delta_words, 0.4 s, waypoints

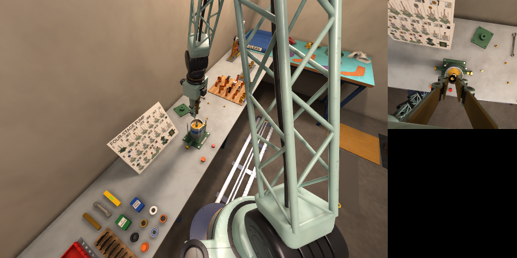R 5 664 600, -2 100 1, 55 0 84, 22. Base. Head -2 55. Camera 1762, 0 82 58, 100 0 0

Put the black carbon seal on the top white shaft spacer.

R right 15 down 26 tipright 1 close 15 B500500500
